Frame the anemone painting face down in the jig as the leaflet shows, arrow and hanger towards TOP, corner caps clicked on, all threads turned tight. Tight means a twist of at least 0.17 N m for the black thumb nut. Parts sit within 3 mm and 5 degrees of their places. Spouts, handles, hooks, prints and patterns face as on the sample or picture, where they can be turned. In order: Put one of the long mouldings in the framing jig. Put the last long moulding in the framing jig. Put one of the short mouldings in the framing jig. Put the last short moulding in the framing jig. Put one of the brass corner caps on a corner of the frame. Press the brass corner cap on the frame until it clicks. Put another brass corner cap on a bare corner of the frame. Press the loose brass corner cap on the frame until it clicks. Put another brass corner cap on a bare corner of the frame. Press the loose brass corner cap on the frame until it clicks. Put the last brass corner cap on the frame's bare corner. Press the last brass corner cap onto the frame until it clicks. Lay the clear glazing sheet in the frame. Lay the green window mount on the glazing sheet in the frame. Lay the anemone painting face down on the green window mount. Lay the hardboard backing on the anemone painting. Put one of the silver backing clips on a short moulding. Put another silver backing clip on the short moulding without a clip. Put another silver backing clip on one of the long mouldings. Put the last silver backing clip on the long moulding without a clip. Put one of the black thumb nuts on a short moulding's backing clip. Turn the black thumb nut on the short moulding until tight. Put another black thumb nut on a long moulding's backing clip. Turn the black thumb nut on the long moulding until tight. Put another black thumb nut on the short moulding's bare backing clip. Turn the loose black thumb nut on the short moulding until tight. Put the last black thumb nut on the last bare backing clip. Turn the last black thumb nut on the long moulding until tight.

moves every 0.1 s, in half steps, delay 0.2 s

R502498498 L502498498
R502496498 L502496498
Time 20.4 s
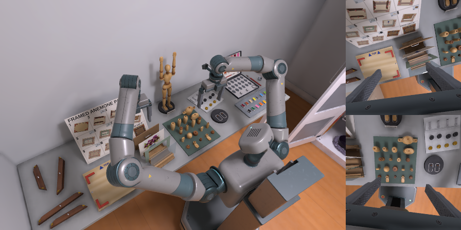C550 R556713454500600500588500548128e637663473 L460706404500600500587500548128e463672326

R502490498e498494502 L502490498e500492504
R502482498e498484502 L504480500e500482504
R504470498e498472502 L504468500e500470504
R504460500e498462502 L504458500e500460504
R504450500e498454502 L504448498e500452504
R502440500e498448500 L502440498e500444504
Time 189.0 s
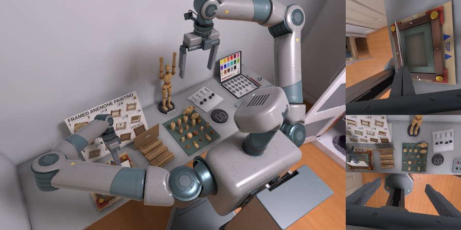C550 R526636424500600500588500548128e607586442 L438752369522588458448547572000e406662320

L499502488
L503500488
L507500490
L505498492
L504498494
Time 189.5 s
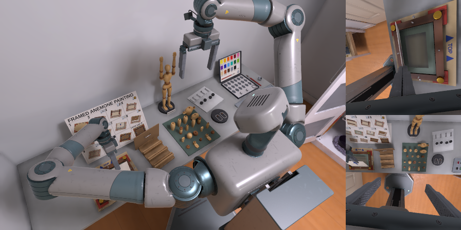C550 R526636424500600500588500548128e607586442 L437753366527588462448547572000e406663314

hold
hold
hold
L493508510498500500525
L484518523498500500526
L477530534
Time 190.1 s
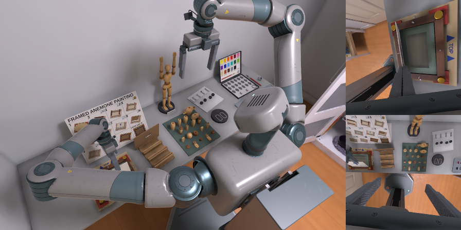C550 R526636424500600500588500548128e607586442 L437753366527589462448546572000e406663313

L475536540
L475542538
L477546534
L480548531e506518549
L482550527
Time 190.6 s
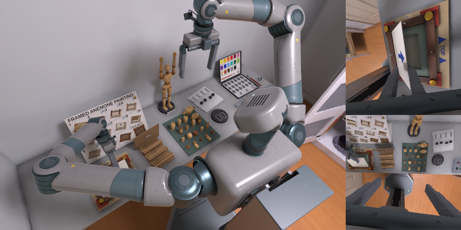C550 R525636424500600500588500548128e607586442 L433759372528588461448548571026e406666320

L484550525
L486546521
L489538517
L491528515
L493516514
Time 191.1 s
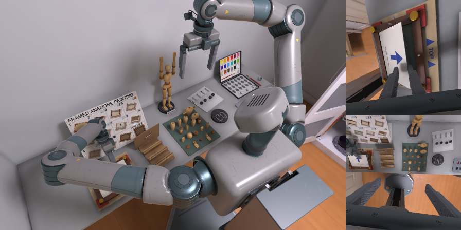C550 R526636424500600500588500548128e607586442 L429769377528588461448548571026e407670328

L493506512
L493490512
L493474512
L495450512
L495432510
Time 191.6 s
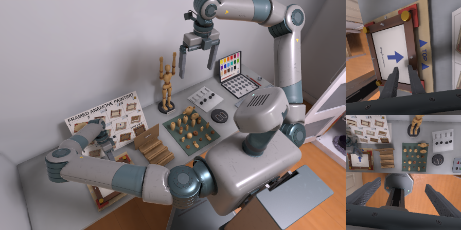C550 R526636424500600500588500548128e607586442 L427773380528588461448547571026e408672331

L497426508
L498430506
L498450504
Le500486502
hold
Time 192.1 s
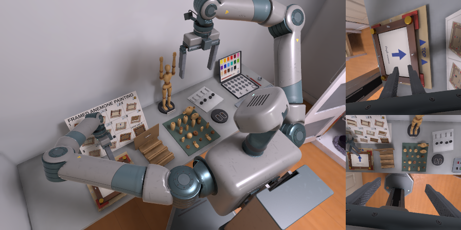C550 R526636424500600500588500548128e607586442 L425762382527588462448547571026e407668329

hold
hold
hold
L518488479500500500503
L531476458500500500505
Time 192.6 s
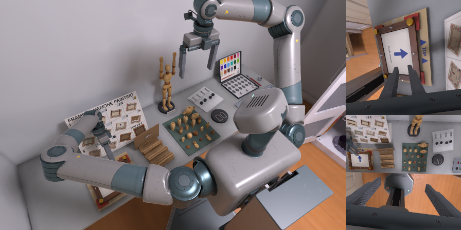C550 R526636424500600500588500548128e607587442 L425758382527588462448547571026e407666329

L552462428
L567450407
L576444393
L578442394500500500500e497482402
L567450407e500484416
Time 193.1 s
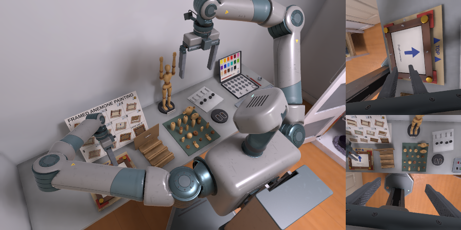C550 R526636424500600499588500548128e607587442 L433753372527588462448547572031e406664320

L556460426
L536474453
L520486473
hold
hold
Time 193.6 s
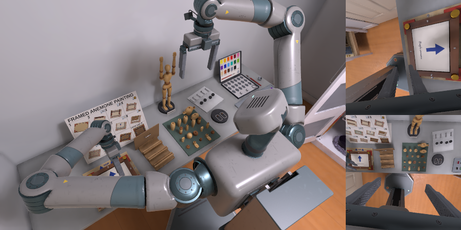C550 R526636424500600500588500548128e607587442 L444745357527589462448546572031e406661303

hold
hold
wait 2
B501498500
B502491500
B505481500
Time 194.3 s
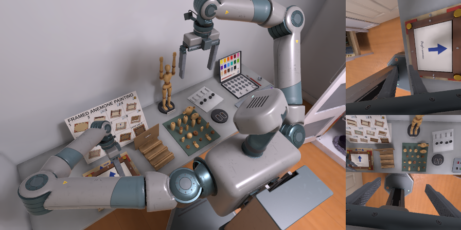C550 R526636424500600500588500548128e607587442 L444745356527588462448547572031e406661302

L506496502500500502500 B508470500
B511461499
B514453499
B516446499
B517440499
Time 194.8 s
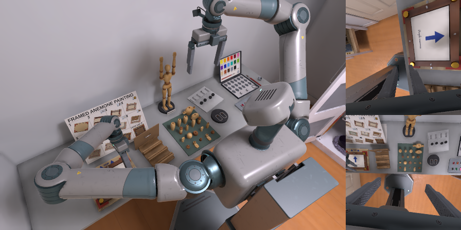C550 R536636434501600500588500548128e616587450 L454745366527588462448547572031e414661311

B518436499
B519433499
B519432499
B519432499
B518435499
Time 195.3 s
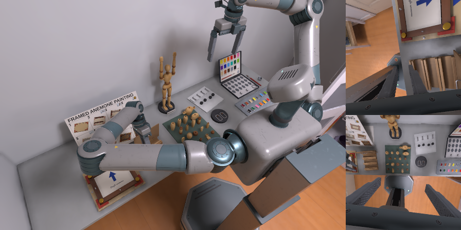C550 R560636458500600500588500548128e639587473 L478745390527589462448547572031e438661334

B517438499
B516444499
B514450500
B512458500
B509467499
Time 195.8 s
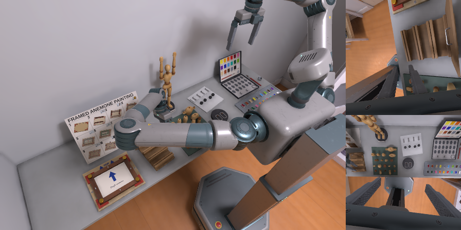C550 R585636482500600499588500547128e664587497 L503744414526588462448547572031e462661358

B507477499
B504487500
hold
hold
hold
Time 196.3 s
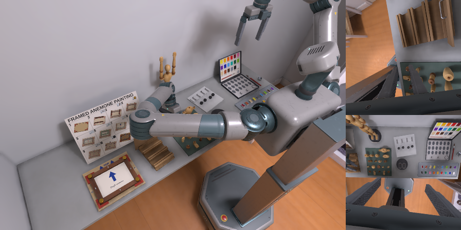C550 R595636492500600499588500547128e676587508 L513744424526588461448547572031e474661370

hold
hold
hold
hold
hold
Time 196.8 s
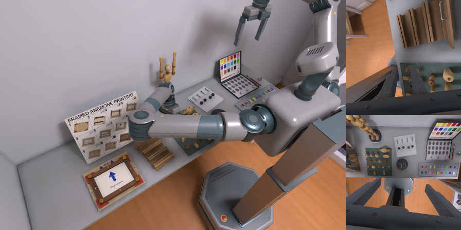C550 R594636491500600500588500547128e676587508 L512745423527589462449547572031e474661370

hold
L488484501506498504500
L471468506513496511500
L449452510523494518500
L431446513528494522500
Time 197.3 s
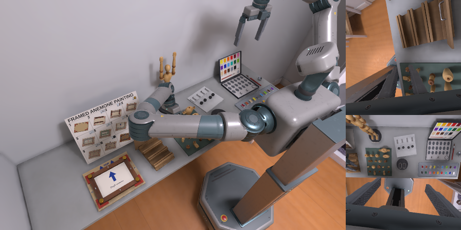C550 R594636491501600500588500547128e676587508 L511744424526589463448545572031e474661370

R504498498 L411458513532492524500
L396474516534492527500
L388490518534492527500
L390502518534492527500
L409514513530494522500
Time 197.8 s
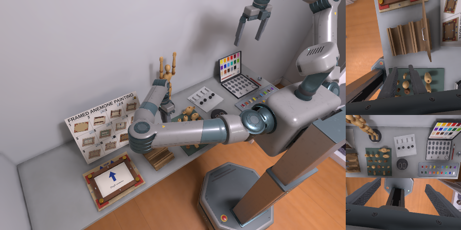C550 R594636491500600500588500547128e676587508 L496736426513598482439522576031e476660356

L435522509523494518500
L462520505515496513500
hold
hold
hold
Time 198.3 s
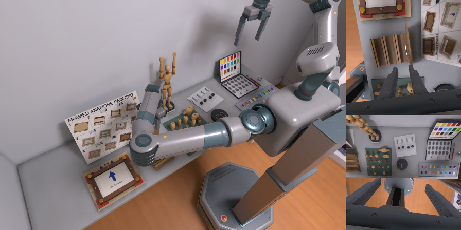C550 R594636491500600500588500547128e676587508 L481740428501600499434501576031e479663345

hold
L491512511
L480528525
L476546528
L480558527
L489556515
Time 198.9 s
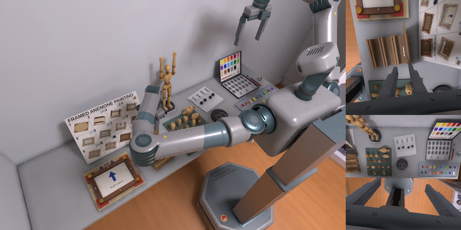C550 R595636491500600500588500547128e676587508 L479742430500600500434500575031e479663346

L495548508
L500528502502502500500
L502514500
Re494502502 Le500494504
hold
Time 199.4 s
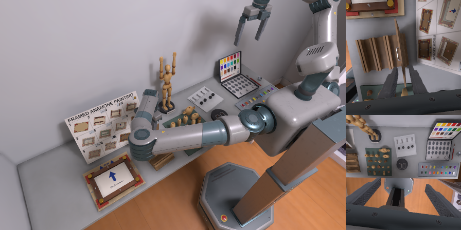C550 R594636491500600500588500547128e676587508 L476752433500600500434500575031e477664351

hold
L502496498500500500469
hold
hold
hold
